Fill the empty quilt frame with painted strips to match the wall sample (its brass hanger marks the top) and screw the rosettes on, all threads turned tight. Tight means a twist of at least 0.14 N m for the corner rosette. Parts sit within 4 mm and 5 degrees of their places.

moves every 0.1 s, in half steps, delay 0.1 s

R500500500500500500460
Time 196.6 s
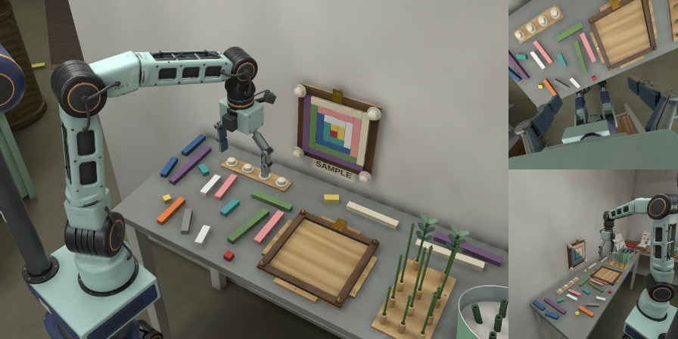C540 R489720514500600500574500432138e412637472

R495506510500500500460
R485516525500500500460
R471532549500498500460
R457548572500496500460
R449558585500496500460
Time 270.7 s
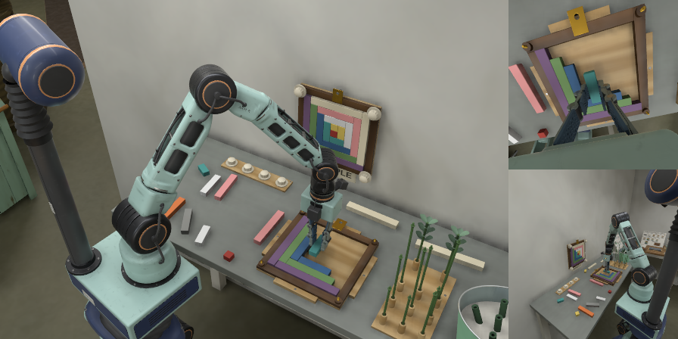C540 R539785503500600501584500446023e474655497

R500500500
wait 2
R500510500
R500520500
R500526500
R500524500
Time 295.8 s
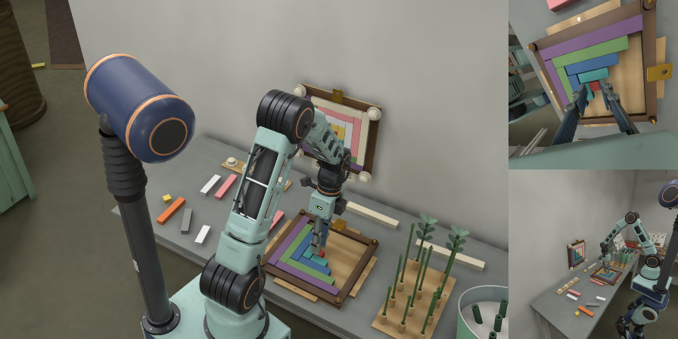C540 R539787502489598485553519582031e513652465

R483466508
R449468527502504498500
R413480546502508498500
R396490554502510498500
R392498556502512498500
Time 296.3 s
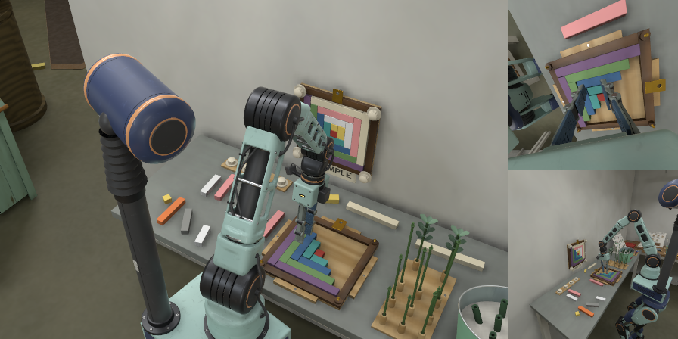C540 R522781511490599487558517580035e504648464

R392500556504514498500
R392500558504516496500
R394500556504516496500
R392500556504516496500e449506523
R392500556506516497500e447508523
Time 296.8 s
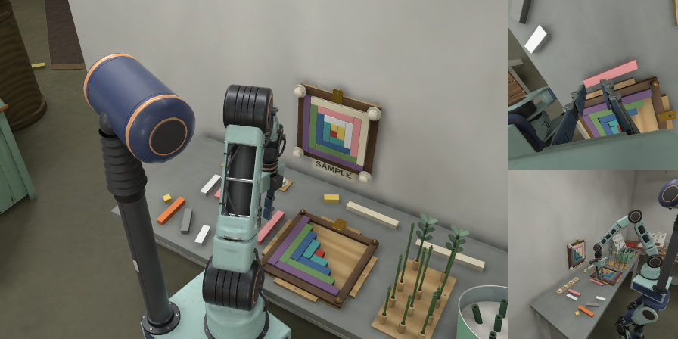C540 R492781527492599491569512571035e491649470

R394500556506516497500e449512523
R396500556504518496500e449516525
R394500556504518496500e447520527
R392500556506518497500e445524525
R394500556506516497500e443528526
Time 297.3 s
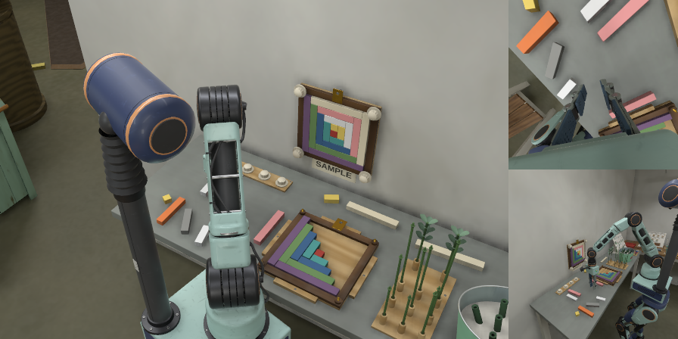C540 R463781542496600496580506559035e476655477

R394500556504516496500e441532528
R394500556504516498500e439538530
R392502556504514498500
R394502554504512496500
R400510552502510496500
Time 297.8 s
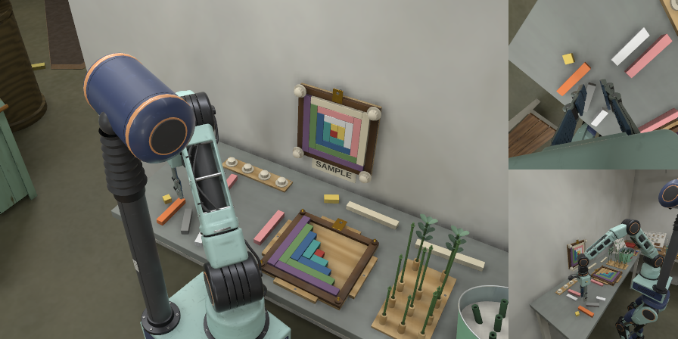C540 R433781557499600499588501547035e459666486

R417520544502508498500
R449528529502506500500
R479528512
R496518504
hold
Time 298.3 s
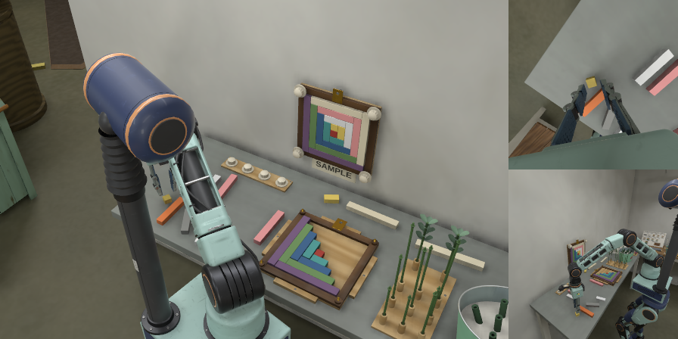C540 R421787564500600499590500543035e451677492

R500500500502500500500
hold
hold
hold
hold
R498514498500498502500
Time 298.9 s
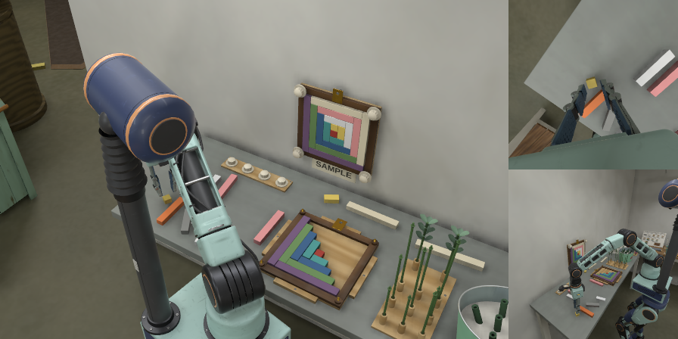C540 R421787564500600500590500543035e451677491

R496528498500496502500
R496534498502494500500
R496528500502496500500
R498520498
R500514500500500500479
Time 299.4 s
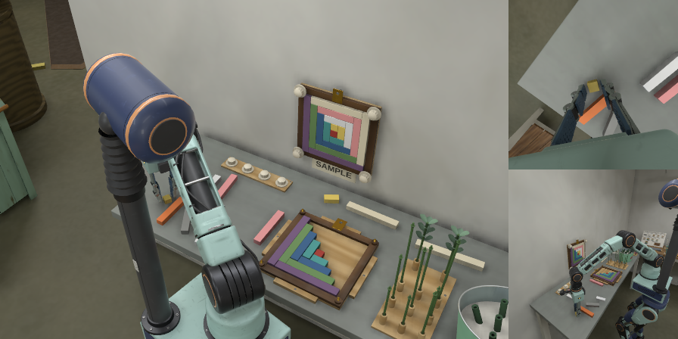C540 R420794563500600501589500546035e451680493

hold
hold
hold
hold
hold
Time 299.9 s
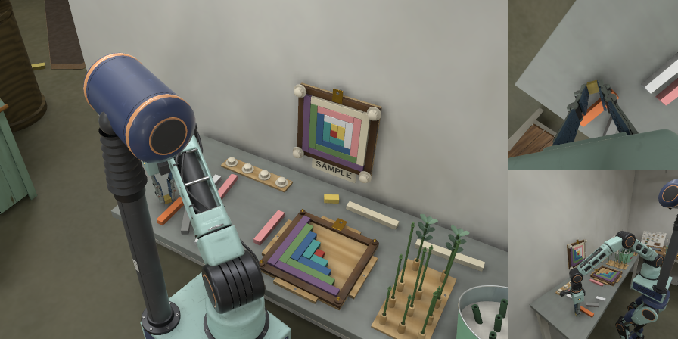C540 R420795563500600501589500546023e451680493

R500498500
R500480500
R504458498
R523434488500496500500
R548424479500492500500
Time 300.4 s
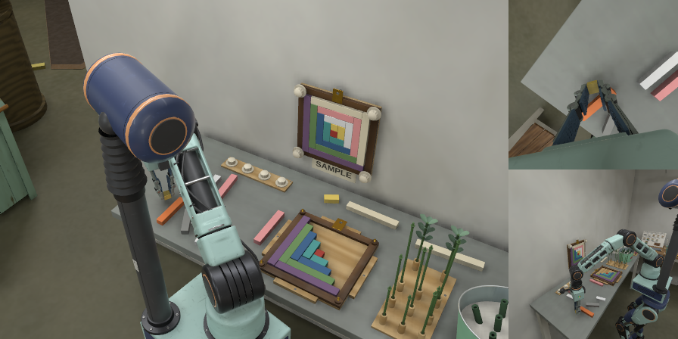C540 R422787563500600501588500547023e453674490

R578440468498490500500
R600472460498490500500
R609494455498490500500
R611500453498488500500
R611500453498486498500e547462469
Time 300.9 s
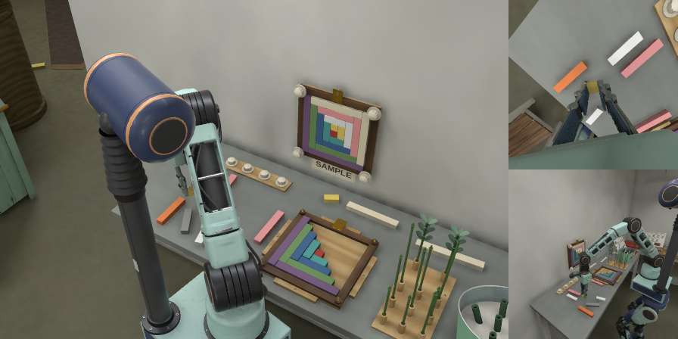C540 R448779552499600501583500556023e468658480

R611500455498486498500e545468470
R609500455498486498500e547472471
R609500453498486500500e549474473
R611500453498486500500
R609500455498486498500
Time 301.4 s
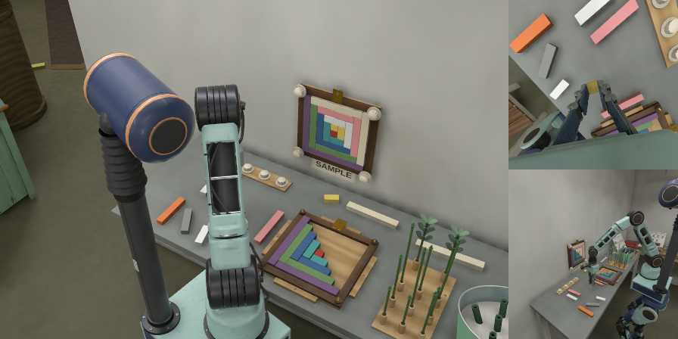C540 R478778539499600501574500567023e482650472

R609502453498486498500
R609500455498486500500
R611500455498486500500
R609500455500486498500
R609502455500486498500
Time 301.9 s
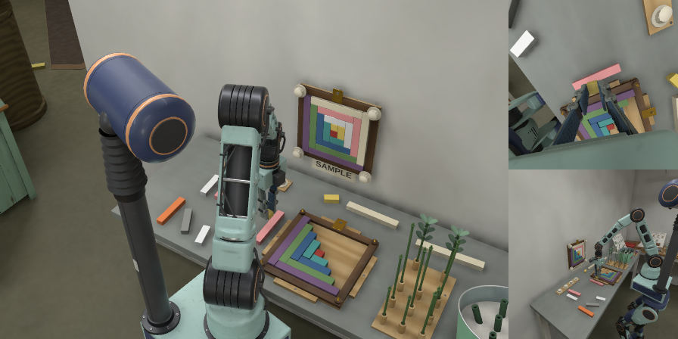C540 R509779526499600501565500576023e495646464

R609500455498488498500
R609502455498490500500
R607504454500490500500
R601512458500490498500
R586522464500492498500
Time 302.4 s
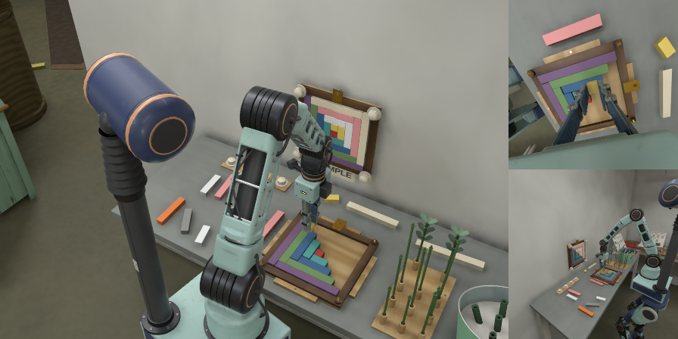C540 R538780513499600501556500583023e507647460

R552530479
R521528492498498498500
R504516498
R500506500e493502507
hold
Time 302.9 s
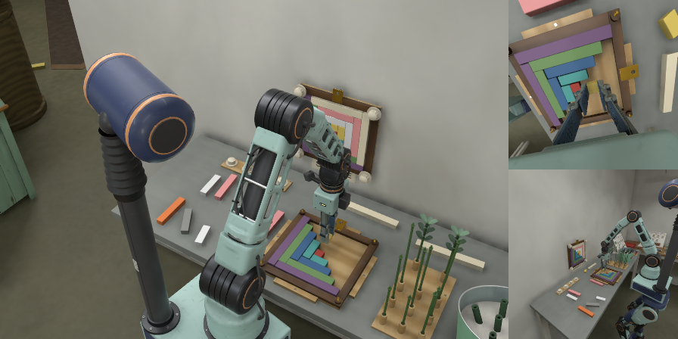C540 R545786510499600500554501584023e511650463

hold
hold
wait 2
R500510502
R500518502
R500524502
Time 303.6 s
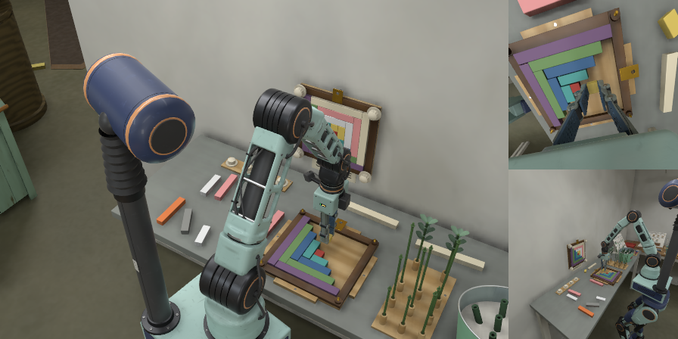C540 R545787511499600500554501584023e512651464

R500524500
R498522502502500500500
R496518502
R498512500
R500506500500500500510
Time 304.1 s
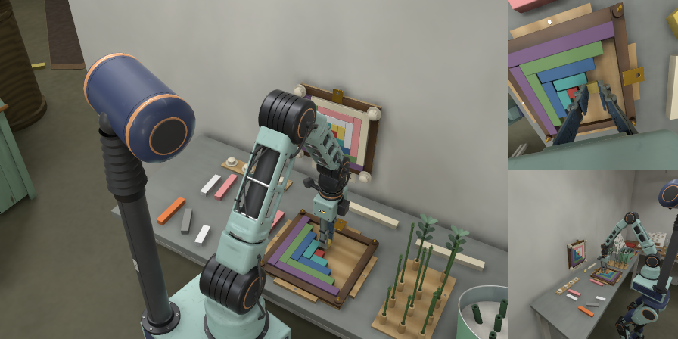C540 R545793511499600500554500584023e514653466

R500502500500500500508
hold
hold
R500500500498500502500
R502494502487500509500
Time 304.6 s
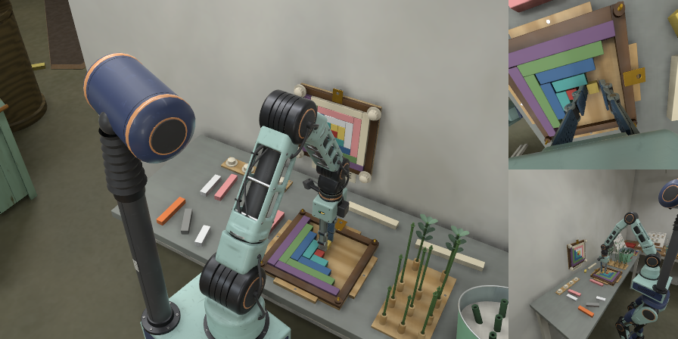C540 R545793511499600500554500584031e514653467

R502488502477500514500
R500490500479500514500
R497496494485500511500
R492498483
R486500477
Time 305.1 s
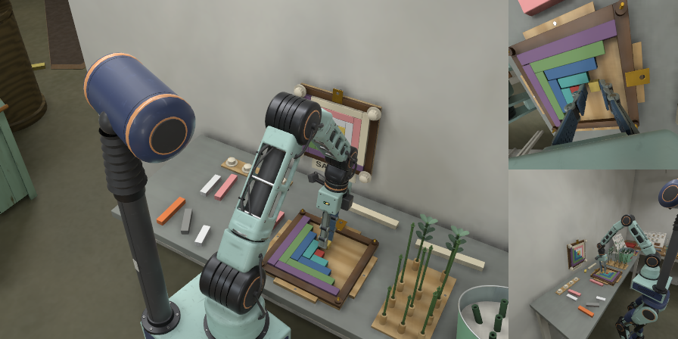C540 R545791510489598485553519583031e517657471

R484500480
R487500489
R496500498
R502496504
R504486504
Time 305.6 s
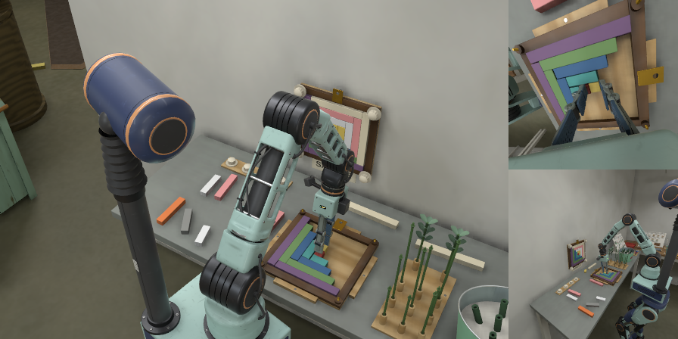C540 R542791507489598485553518583031e516656470

R502476502
R502482500
hold
hold
hold
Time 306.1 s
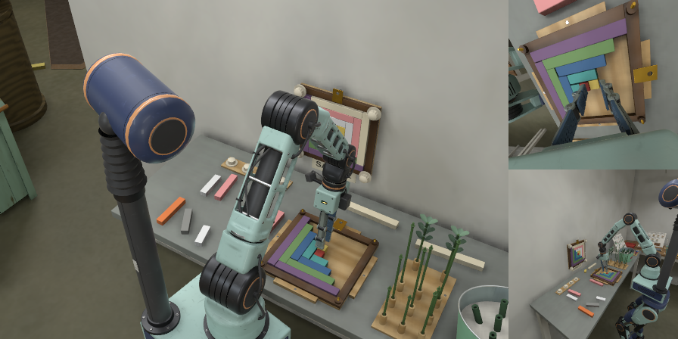C540 R542787507489598485553518583031e515654468

R501482506498500500504
R504466520500498500500
R512466560504488496500
R519480596509478493500
R522492621511470491500e499532546
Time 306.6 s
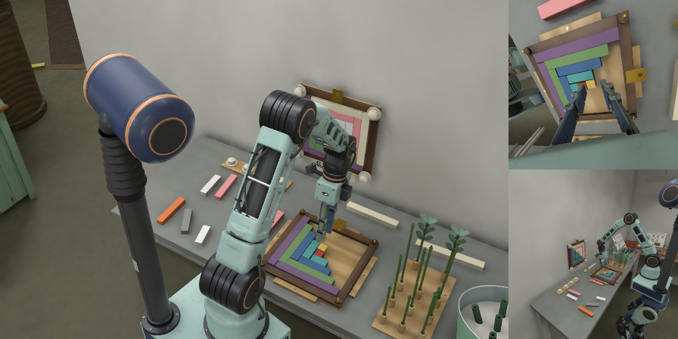C540 R544781516492599486548516586035e514656470

R524498623515464489500e501536546
R524502625517460490500e508538541
R524504623519460492500e514542540
R523512613517466494500
R520520599515472495500
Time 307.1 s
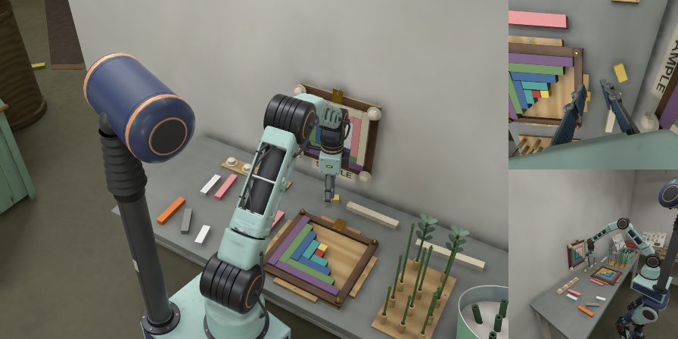C540 R551781549502600499517501598035e517668483

R512528563510484497500
R505528529508494499500
R501518506504498498500
R502506500
hold
